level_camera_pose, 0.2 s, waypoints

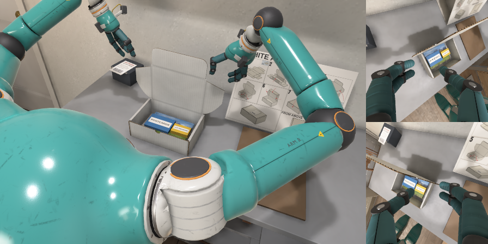R 153 423 720, -30 87 39, 95 29 8, 50, tips 0 -34 145, 12 33 146, -12 33 146. L -175 416 830, 48 88 0, 57 -31 -76, 50, tips 0 34 146, 12 -33 146, -12 -33 147. Base. Camera 1503, 3 67 75, 100 -5 0
R538606430470587539595529508050t500500500i500500500m500500500 L456604457548588500557469424050t500500500i500500500m500500500 B500500500

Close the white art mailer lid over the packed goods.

R541602431463586536592526530050 L462602463548588501552472419049
